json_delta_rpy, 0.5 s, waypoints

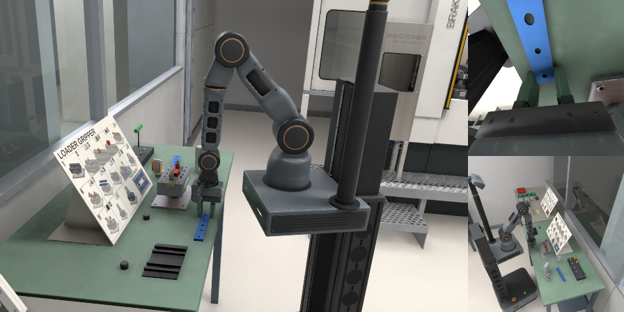R 312 -37 873, 1 0 -100, 96 -29 1, 28. Base. Camera 512 1152 1516, -22 -91 -34, -98 21 6

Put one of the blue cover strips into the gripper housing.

{"arm": {"position": {"x": 8.4, "y": -3.8, "z": 54.0}, "grip": 0.17}}
